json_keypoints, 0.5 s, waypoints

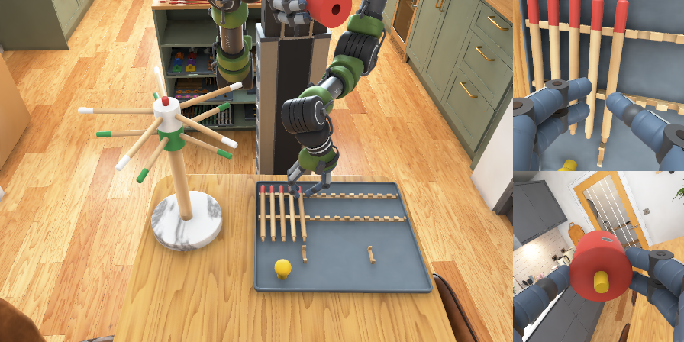R 619 -141 1542, 97 25 6, 26 -89 -38, 42, tips 0 -29 144, 12 30 147, -12 30 147. L 538 -103 1037, -4 -23 -97, 15 96 -23, 13, tips 0 15 145, 12 -14 146, -12 -14 147. Base. Camera 1198 -315 1762, -71 10 -69, 14 99 0
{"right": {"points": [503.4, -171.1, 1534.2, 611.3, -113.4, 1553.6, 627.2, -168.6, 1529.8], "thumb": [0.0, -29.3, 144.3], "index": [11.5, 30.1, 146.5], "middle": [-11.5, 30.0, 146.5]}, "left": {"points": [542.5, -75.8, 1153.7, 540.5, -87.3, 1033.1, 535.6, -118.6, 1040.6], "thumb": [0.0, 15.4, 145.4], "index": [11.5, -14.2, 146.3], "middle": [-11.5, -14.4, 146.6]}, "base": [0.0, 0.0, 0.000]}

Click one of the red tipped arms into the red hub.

{"right": {"points": [506.0, -166.1, 1481.7, 615.4, -114.0, 1498.3, 627.9, -156.0, 1480.0], "thumb": [0.0, -0.2, 133.3], "index": [11.5, 3.3, 137.6], "middle": [-11.5, 3.3, 137.6]}, "left": {"points": [544.1, -70.2, 1127.6, 542.7, -81.4, 1007.0, 538.0, -112.8, 1014.4], "thumb": [0.0, 15.2, 145.7], "index": [11.5, -14.4, 146.4], "middle": [-11.5, -14.3, 146.5]}, "base": [0.0, 0.2, 0.000]}
